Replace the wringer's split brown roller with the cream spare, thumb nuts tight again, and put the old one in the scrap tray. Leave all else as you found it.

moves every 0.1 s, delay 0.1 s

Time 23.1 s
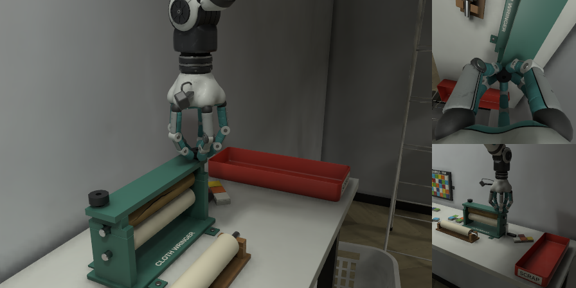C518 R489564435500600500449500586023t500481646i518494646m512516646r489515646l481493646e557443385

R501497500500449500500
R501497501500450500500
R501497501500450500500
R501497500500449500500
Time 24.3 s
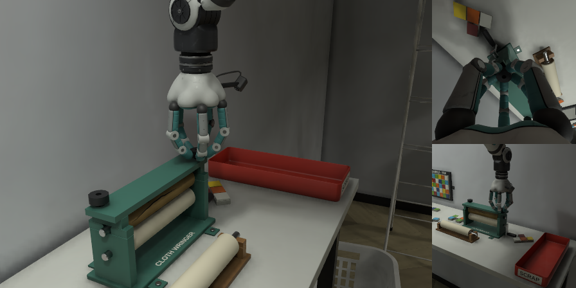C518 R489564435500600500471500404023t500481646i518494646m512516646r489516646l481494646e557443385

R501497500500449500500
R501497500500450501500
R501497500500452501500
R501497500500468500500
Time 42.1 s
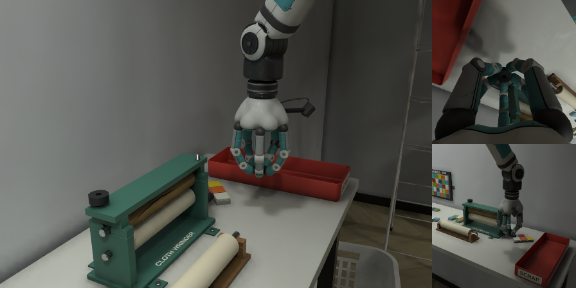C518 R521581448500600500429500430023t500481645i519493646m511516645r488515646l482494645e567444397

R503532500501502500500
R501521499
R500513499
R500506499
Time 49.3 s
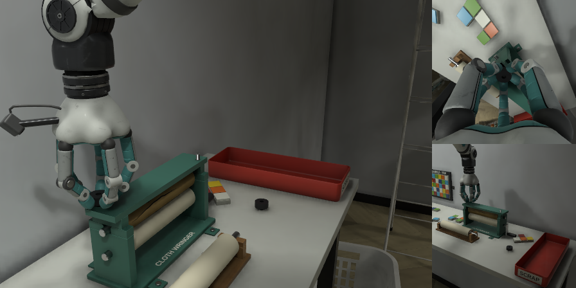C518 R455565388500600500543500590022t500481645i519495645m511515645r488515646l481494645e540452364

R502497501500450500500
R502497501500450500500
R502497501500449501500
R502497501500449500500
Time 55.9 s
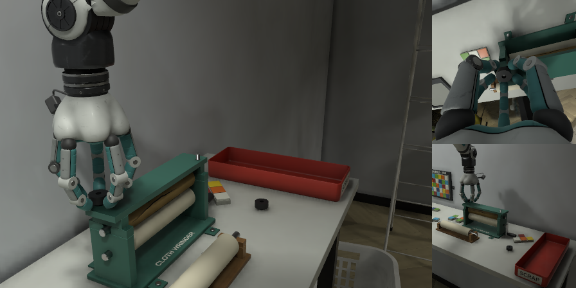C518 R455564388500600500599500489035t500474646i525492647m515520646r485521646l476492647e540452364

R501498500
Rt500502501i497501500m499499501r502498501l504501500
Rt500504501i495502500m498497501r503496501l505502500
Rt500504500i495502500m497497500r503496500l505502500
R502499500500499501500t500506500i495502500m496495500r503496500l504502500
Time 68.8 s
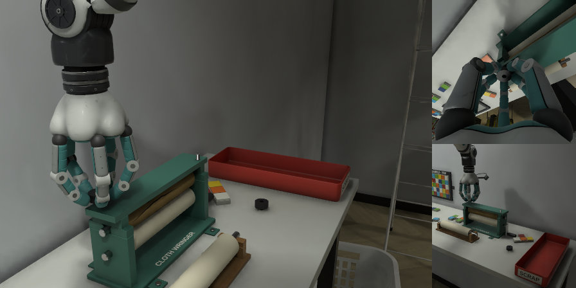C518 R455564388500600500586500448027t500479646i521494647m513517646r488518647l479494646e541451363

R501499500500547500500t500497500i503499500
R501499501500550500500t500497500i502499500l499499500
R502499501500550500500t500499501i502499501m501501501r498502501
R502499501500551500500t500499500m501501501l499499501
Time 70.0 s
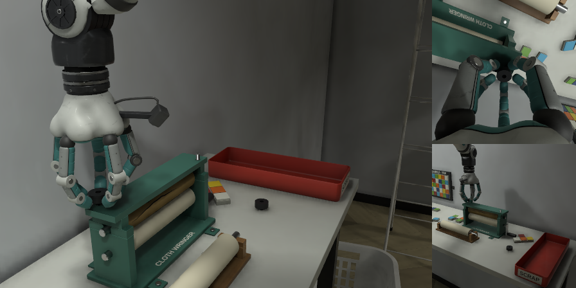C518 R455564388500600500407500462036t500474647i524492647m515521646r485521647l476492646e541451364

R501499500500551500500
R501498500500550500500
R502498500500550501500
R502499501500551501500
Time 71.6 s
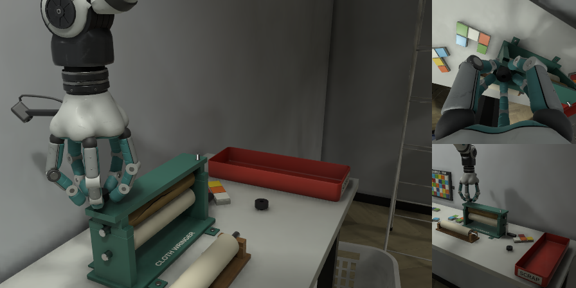C518 R455564388500600500590500543036t500474647i524492647m515521646r485521647l476492646e541451363

R501499500500540501500
R502499500500521501500
hold
R501498501500500500500
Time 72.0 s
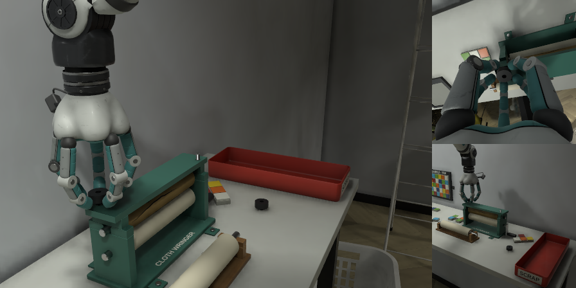C518 R455564388500600500599500489036t500474647i524492647m515521646r485521647l476492646e541451363

hold
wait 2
Rt500502500i498500500r501499500
R502499500500499500500t500505500i495501500m498497501r503496500l503501501
Rt500505500
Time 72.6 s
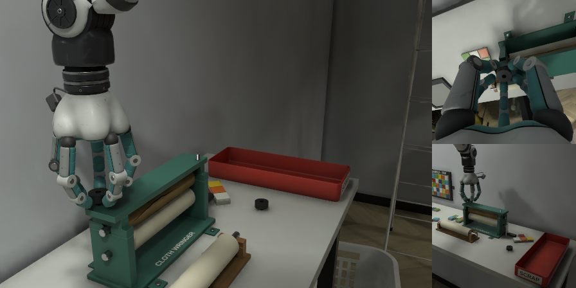C518 R455564388500600500599500489035t500474647i524492647m515521646r485521647l476492646e541451363

R501499501500497500500t500506500i495502500m497496500r503496500l504501500
R501499501500486500500t500501499i498501499m499499499r501499499l501501499
R502499500500473500500t500506497i491503496m495493496r505493496l508503496
R502499500500461500500t500511494i484505491m491487492r510486491l515505492
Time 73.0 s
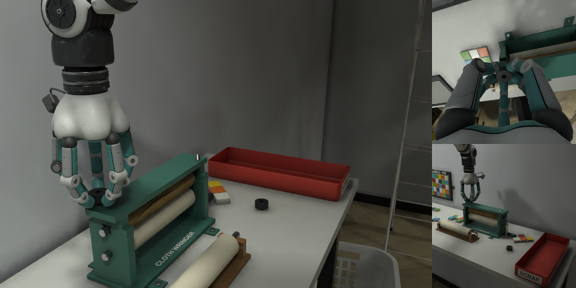C518 R455564388500600500600500499028t500479647i520494647m513518647r487517647l479493647e541451363

R501498500500453500500t500515492i480505488m489483489r513483488l519507489
R501498500500450500500r512485489
R501498500500450500500
R502497501499450500500
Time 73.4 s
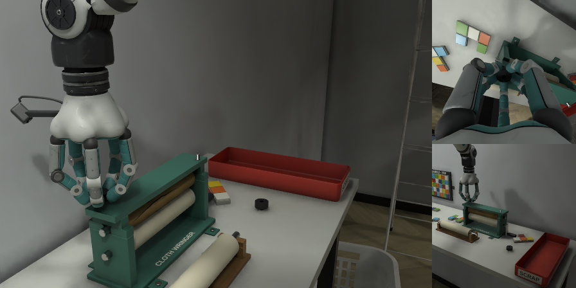C518 R455564388500600500579500561023t500480646i518495646m511517646r489515646l482493645e541451363

R502497501499449500500t500513493
R502498500500449500500l516507490
R502497500500449501500
R501497500500449500500
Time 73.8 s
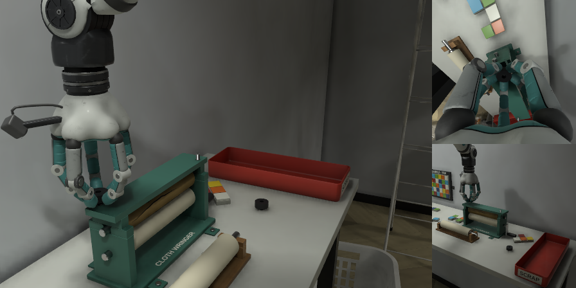C518 R455564388500600500515500599023t500480646i518495646m512517646r489515646l482493645e541451363

R501497501500450500500
R502497501500450500500
R502497501500449500500
R501497500500449500500i480503489l516508490
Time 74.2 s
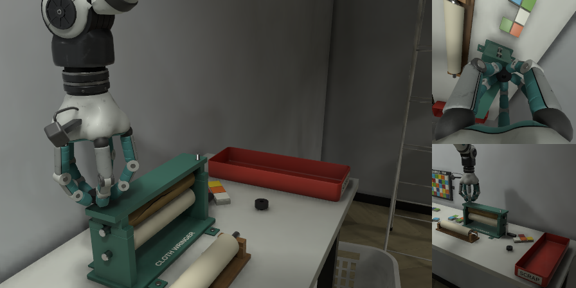C518 R455564388500600500442500581023t500480646i518495646m512517646r489516646l482493645e541451363

R501497500500450500500
R502497500500450500500
R502497501500449500500
R501497501500449500500
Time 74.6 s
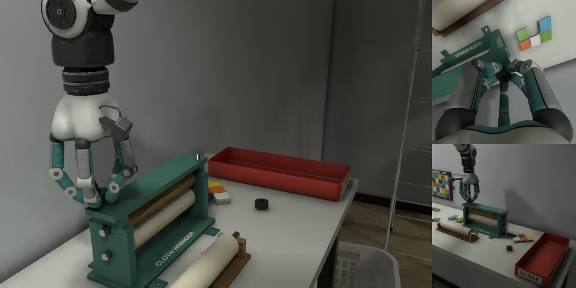C518 R455564388500600500402500518023t500480646i518495646m512517646r489516646l481494645e541451363

R501497501500449500500
R502497500500449500500
R502497500500450500500
R501497500500450500500
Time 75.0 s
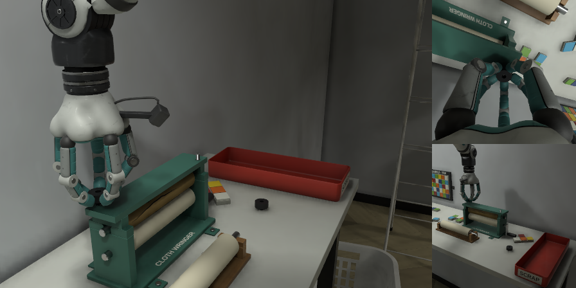C518 R455564388500600500417500444023t500480646i518494646m512516646r489516646l481494645e541451363

R501497501500449500500
R502497501500449500500
R502497501500450500500
R502497500500450501500
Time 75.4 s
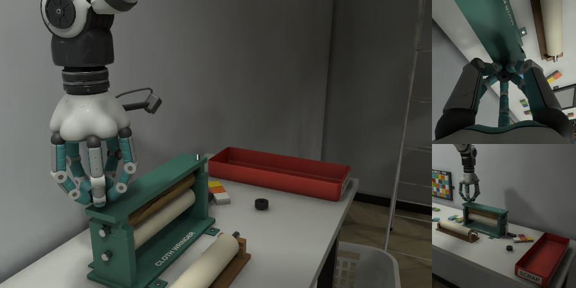C518 R455564388500600500480500402023t500480646i518494646m512516646r489516646l481494645e541451363

R502497500500449501500
R501497501500449500500
R501497501500450500500i480503488m491484490
R501497500500450500500
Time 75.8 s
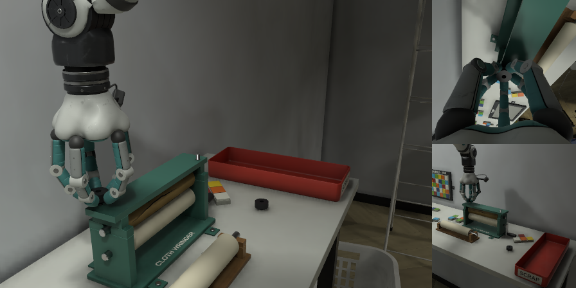C518 R455564388500600500554500416023t500480646i518494646m512516646r489516646l481494645e541451363

R502497500500460500500
R502497501500480501500
R501497501500494501500
hold
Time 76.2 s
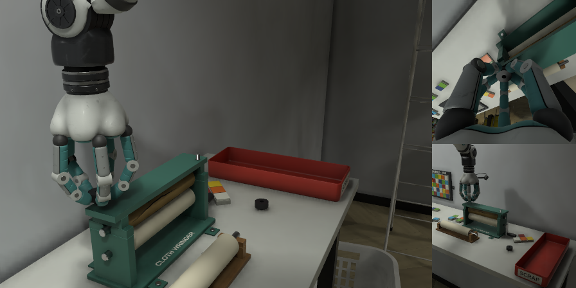C518 R455564388500600500590500456023t500480646i518494646m512516646r489516646l481494645e541451363

Rr510484489
Rt500507496i489502494m494491495r506491495l509504495
R501497500500501500500t500501500i499500500m499499500r501499500l501500500
Rt500499500i501500500m500501500r500501500l499500500
R502498501500501500500
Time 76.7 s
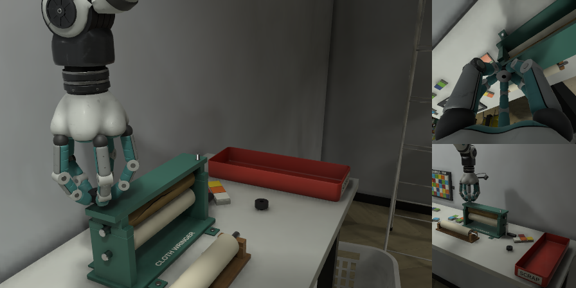C518 R455564388500600500590500457025t500480646i519494646m512517646r489516646l481494646e541451363

R502499501500506500500t500499499i500500499m500500499r499500499l499500499
R502499500500517500500i500499499m501500499r499500499
R502499500500529500500t500497499i503499499m502502499r498502499l497499499
R502499500500541500500t500497500i503499500l498499500
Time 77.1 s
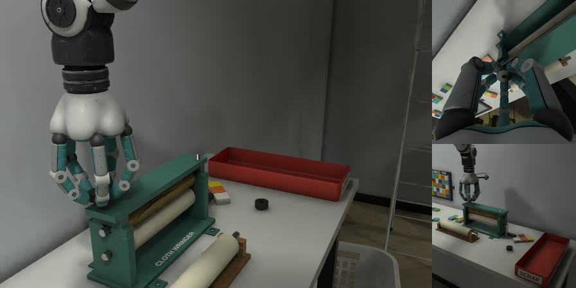C518 R455563388500600500584500446028t500478646i520494646m513518646r488518646l479494645e541451363

R501500500500548500500t500498500m501501500
R501500500500551500500i502499501m500501501
R502499501500551500500t500499501m500501501r499501501l499499501
R502498501500551500500i502499500
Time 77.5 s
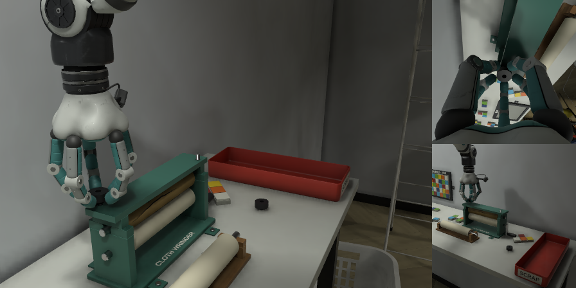C518 R455564388500600500530500405033t500475646i523493646m515520646r486520645l477493645e541451363

R502499500500551500500r499501501l498499501
R501499500500551501500i501500500
R501499500500551501500m501501500
R502498501500551500500
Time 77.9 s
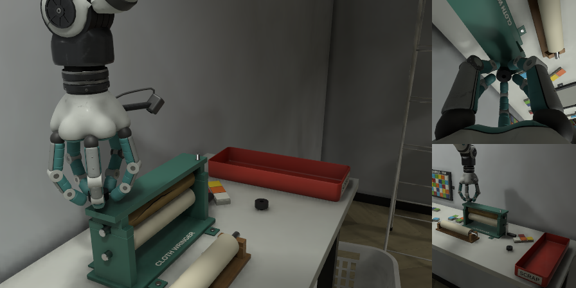C518 R455564388500600500455500411035t500474647i524492646m515520646r485521646l476492646e541451363

R502499501499549500500
R501499501499546500500
R501499500500536500500
R501499500500518500500
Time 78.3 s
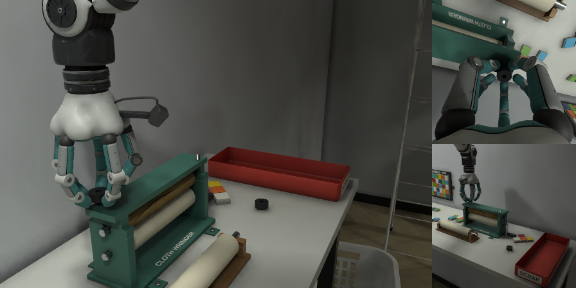C518 R455564388500600500406500465036t500474647i525492646m515521646r485521646l475492646e541451364

hold
hold
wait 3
R502498501
hold
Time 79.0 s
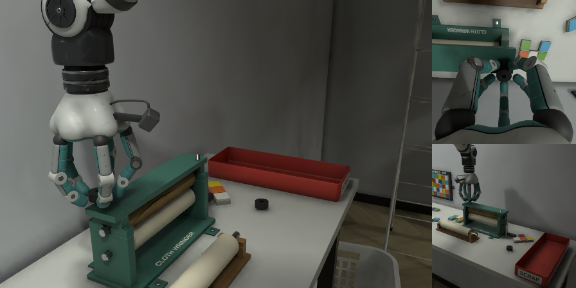C518 R455564388500600500402500480036t500474647i525492646m516521646r485521646l475492646e541451364

R502499501
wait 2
Rt500503500i497501500m499498500r501498500l502501500
R501499500500499500500t500505500i496501500m498497500r502496500l504502500
Rt500505500i495502500
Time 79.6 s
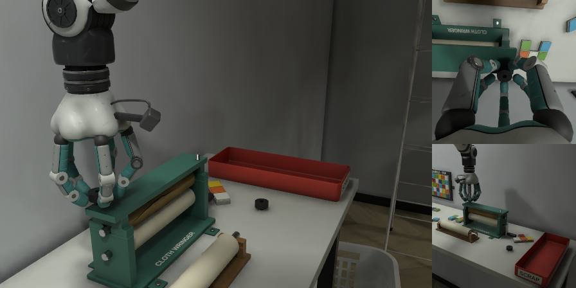C518 R455564388500600500402500480035t500475647i524492646m515521646r485521646l476492646e541451364

R502498500500497500500t500505500i495502500m497497500r503496500l504501500
R502498500500488500500t500500499m497497500l504501500
R501499500500476501500t500501499i499500499m499498500r501499499l501500500
R501499501500463501500t500507496i492502495m496493496r506493495l507502496
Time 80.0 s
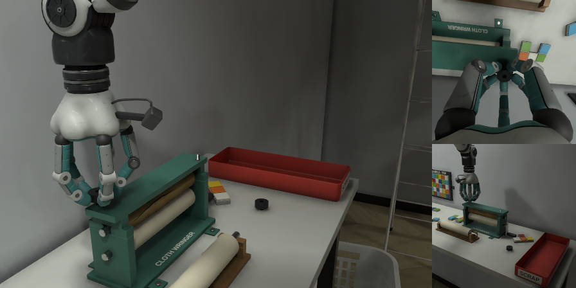C518 R455563388500600500404500471028t500479647i520494647m513519647r487517647l480493646e541451364

R502499501500454500500t500513494i485504491m493487492r510487491l514506492
R501498501500450500500t500516492i480505488m489483488r512483488l519508488
R501498500500449500500m490483489
R502497500500449500500t500514493l517507489
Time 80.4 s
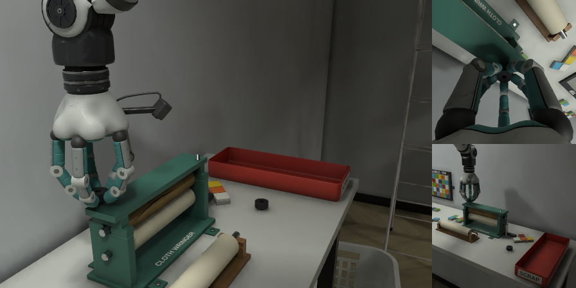C518 R455564388500600500441500419024t500481646i519495645m512517646r489516646l482493645e541451364

R502497500500449500500
R502497500500449501500l517508490
R502497500500449501500
R502497501500449500500
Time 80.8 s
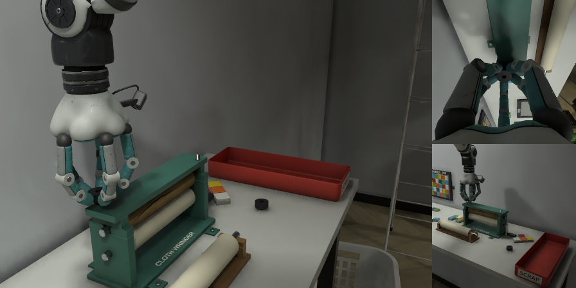C518 R455564388500600500515500401024t500481646i518495645m511517646r488516646l482493645e541451364

R502497501500450500500
R502497500500453500500
R502497500500458500500i481504490m491482489
R502498501500474500500l516509489
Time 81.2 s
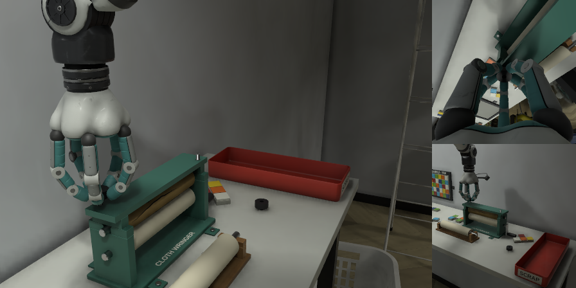C518 R455563388500600500578500438023t500481646i518495645m511517646r489516646l482493645e541450363

hold
hold
hold
R502489501
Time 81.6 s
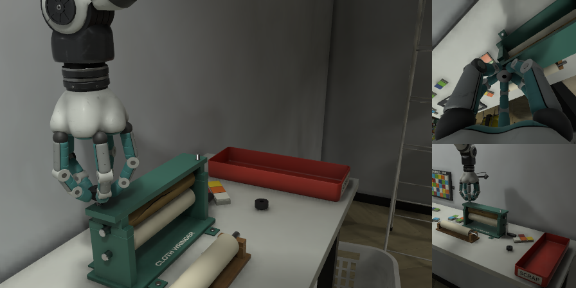C518 R455563388500600500590500457023t500481646i519494646m512517646r489516645l482494645e541450363

R503479501500502500500
R508472505500509500500
R515471510500519500500i480505488r509483490l515508490
R525480516500533500500
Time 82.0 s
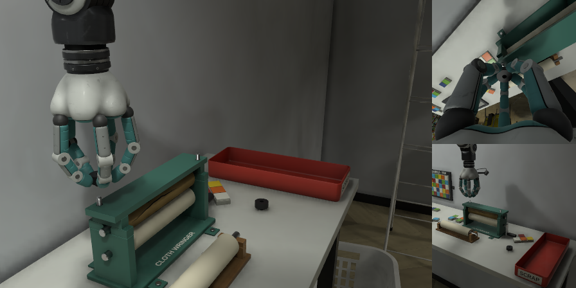C518 R456555389500600500588500452023t500481646i519494646m513517646r490516645l482494645e544446363

R532491521500545500500
R536499524500550500500
R536503524500551500500
R536504524500551500500
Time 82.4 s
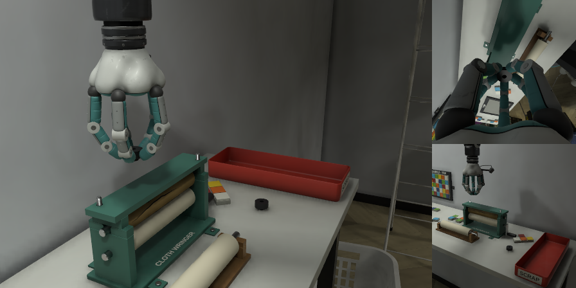C518 R469551397500600500544500410023t500481646i519494646m512517646r489516645l482494645e552437366

R536504524500551500500
R537504524500551500500
R537504524500551500500
R536504524500551500500
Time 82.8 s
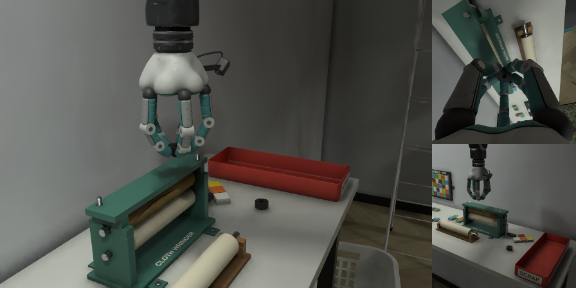C518 R484553408499600500467500405023t500481646i519494646m512517646r489516645l482494645e559431371

R536504524500550500500
R536505524500550499500m490482488r508483490l515507491
R535507524500550499500
R533517522500547500500
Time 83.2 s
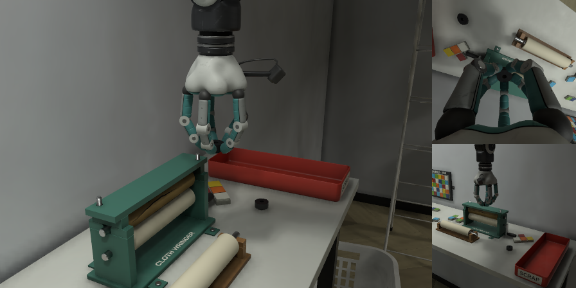C518 R500555419500600500411500455023t500481646i518494646m512517646r489516645l482494645e566428375

R529528519500541500500
R520541512500527500500
R510551506500513500500
R504555502500505500500
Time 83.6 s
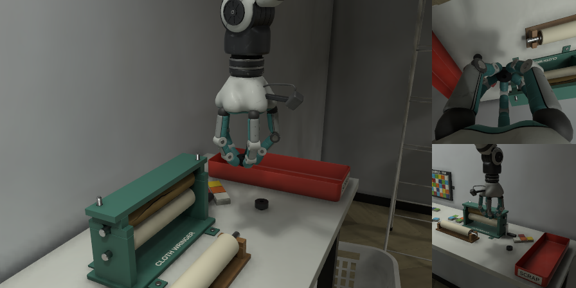C518 R511568427500600500401500513023t500481646i518494646m512516646r489516645l482494645e566431382

R501552500
R501544499
R501534499
R501523500
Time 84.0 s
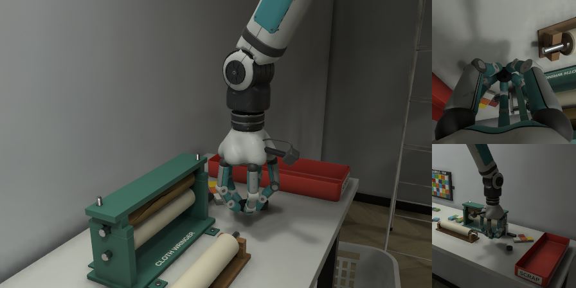C518 R512591427500600499401500517023t500481646i518494646m512516646r489516645l482494645e558445390

R501514500
R501506500
hold
R501499500
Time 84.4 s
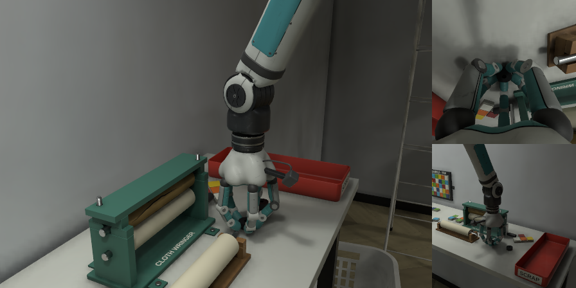C518 R512598427500600500401500517023t500481646i518494646m512516646r489516645l482494645e556450392

hold
Rt500511494i485503491m493486491r506487493l512506493
Rt500504498i495501497m497495497r502496498l504502498
Rt500499500i501500500m500501500r500501500l499500500
hold
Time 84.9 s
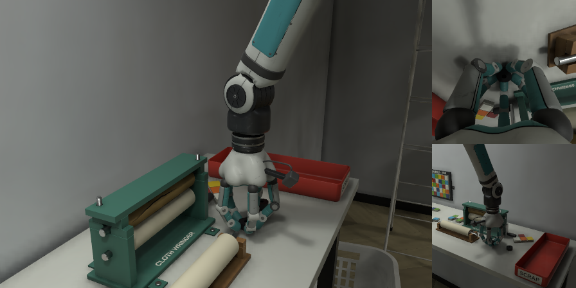C518 R512598427500600500401500517025t500480646i519494646m513517646r489516646l482493646e556450392

Rt500499500m501500500r499500500
R501499500500501500500i500499500m501500500r499500500l499500500
Rt500497500i502499500m502502500r498502500l497499500
Rt500492500i507497500m504506500r495506500l492498500
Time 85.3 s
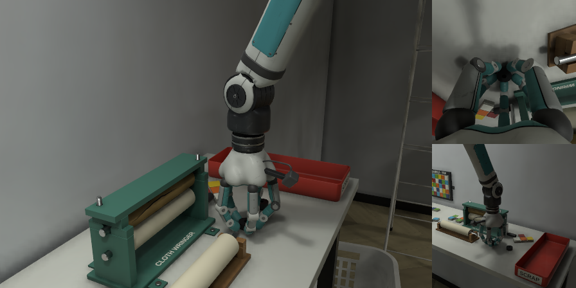C518 R512598427500600500402500518028t500478647i521494646m514518646r488517646l480493646e556450392

R500497500t500489500i511496500m506508500r494508500l490497500
R500486500t500488500i512496501m507510501r493510501l488497501
R501473500t500489500i512496501m507510501r493510501l488496501
R502459499t500491500i509497500m506508500r494508500l490497501
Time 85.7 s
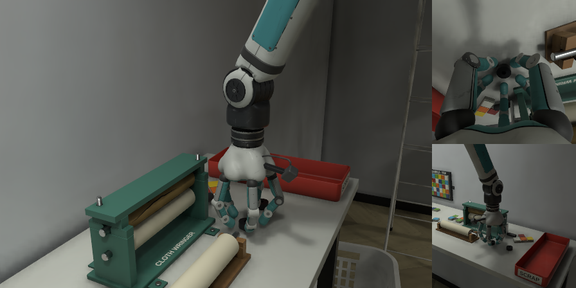C518 R512594428500600500402500518051t500466647i531490647m520527646r481526647l469490646e557449391

R502448499t500495500m503505500
R501442500m501502500r498503500
R499440500500501500500
R494442497500502500500
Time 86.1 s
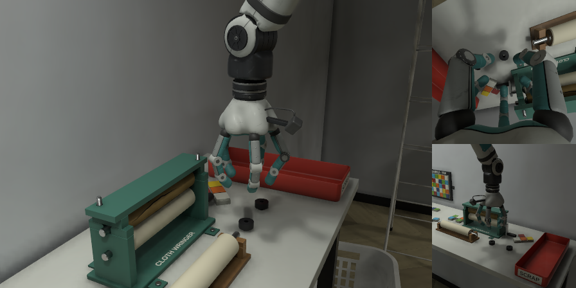C518 R512571427500600500402500518065t500459647i538487646m524533647r477532646l462487647e564435385

R486448494500504500500
R471463489500508499500
R457478484499512499500
R451492481499514500500
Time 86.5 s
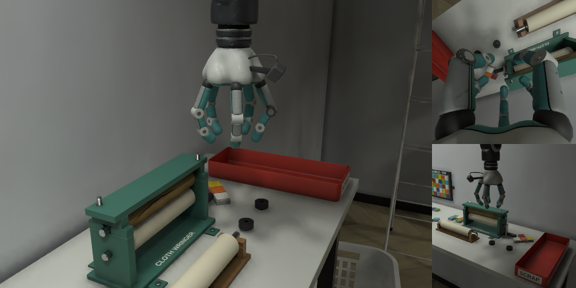C518 R503552424500600501404500527065t500459647i538487646m524533647r476533647l461487647e569426377

R452499482500513501500
R463501485500510501500
R476500490500507500500
R489499495500504500500
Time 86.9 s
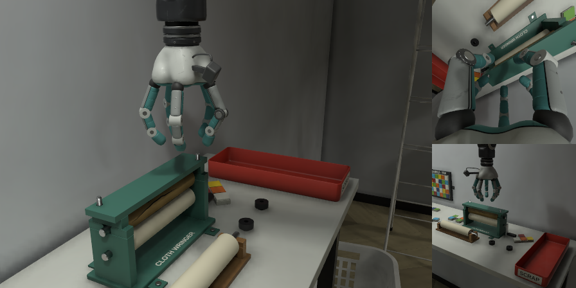C518 R484551417500600500410500544065t500459647i539487646m524533647r476533647l461487647e559433374

hold
hold
hold
Rt500499500i501500500
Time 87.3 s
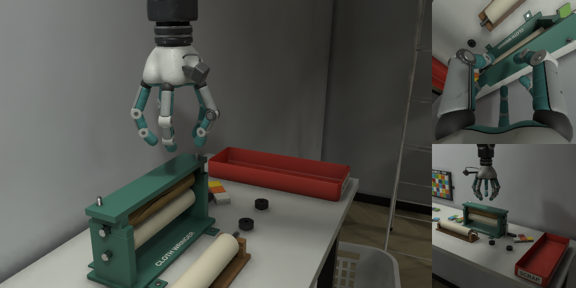C518 R482551416500600500411500546065t500459647i539487646m524533647r476533647l461487647e557434374

Rt500493502i510497502m504506502r495506502l489497502
Rt500477504i529491503m514518504r486519504l465489502
Rt500464503i556482494m522530502r478530502l448483496
Rt500460498i561480483m523531498r477532498l445482486
Ri546485480m517524496r483524496l462488484
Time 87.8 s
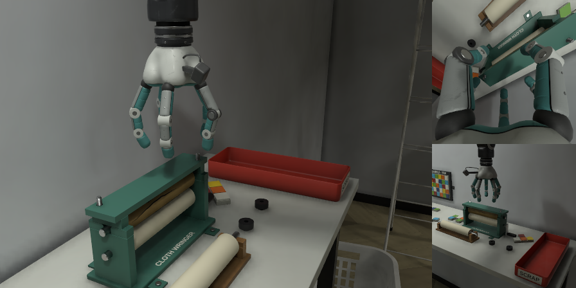C518 R482551416500600500411500546106t500438651i566479650m536549651r464549651l432478650e557434374

Rt500485496i519494489l481494489
Ri509497493l488496491
Rt500498499i505498496l492497494
Rl493498494
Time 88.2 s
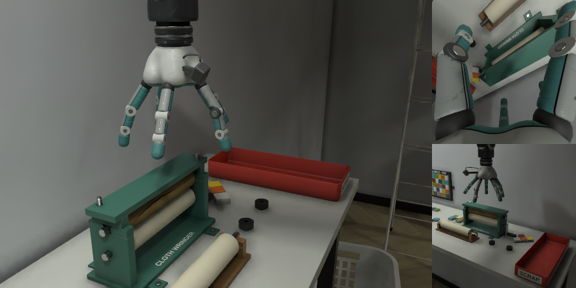C518 R482551416500600500411500546158t500410647i609465633m552572647r448572647l394466635e557434374

R499498500t500505500m499499500r501499500
R490494496t500509500m497496500r503496500
R482494493500500501500t500511500m495494500r505493500
R479509492t500511500i501500499m494492499r506492499
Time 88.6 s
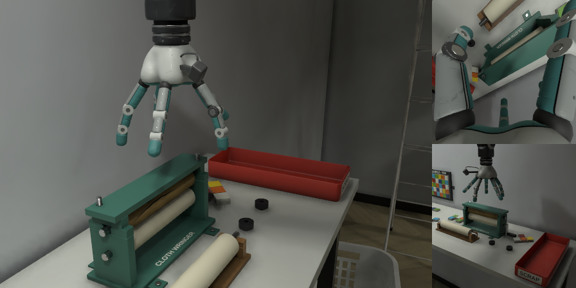C518 R480550415500600500411500546158t500415647i612463630m551571647r449571647l390464632e557435374

R481528492t500508500m494492499r506492499
R488538496t500506500m494492499r506492499
R496536499t500504500m494492500r506492500
R501527500t500504500m494491500r506491500
